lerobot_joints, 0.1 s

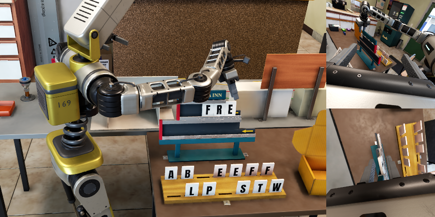R joints 91 15 -79 57 -119 101 59, 615 -172 1090, 22 -31 -92, -39 -90 21, 29. L joints -2 32 53 137 -53 88 -21, 270 242 1222, 38 -92 -7, -92 -39 8, 110. Torso joints 475. Base. Camera -347 -1195 1804, 45 74 -50, 87 -50 4
{"right_j1.pos": 90.6, "right_j2.pos": 15.0, "right_j3.pos": -78.9, "right_j4.pos": 57.1, "right_j5.pos": -118.7, "right_j6.pos": 101.3, "right_j7.pos": 58.9, "right_grip.pos": 26, "left_j1.pos": -2.0, "left_j2.pos": 32.4, "left_j3.pos": 53.0, "left_j4.pos": 136.8, "left_j5.pos": -52.6, "left_j6.pos": 87.6, "left_j7.pos": -21.3, "left_grip.pos": 100, "t1.pos": 475.0, "forward.pos": 0.0, "left.pos": 0.0, "turn_left.pos": 0.0}

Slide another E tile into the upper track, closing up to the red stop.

{"right_j1.pos": 91.1, "right_j2.pos": 23.4, "right_j3.pos": -77.1, "right_j4.pos": 67.2, "right_j5.pos": -117.1, "right_j6.pos": 103.1, "right_j7.pos": 60.2, "right_grip.pos": 26, "left_j1.pos": -1.9, "left_j2.pos": 32.4, "left_j3.pos": 53.0, "left_j4.pos": 136.9, "left_j5.pos": -52.6, "left_j6.pos": 87.6, "left_j7.pos": -21.2, "left_grip.pos": 100, "t1.pos": 475.0, "forward.pos": 0.0, "left.pos": 0.0, "turn_left.pos": 0.0}
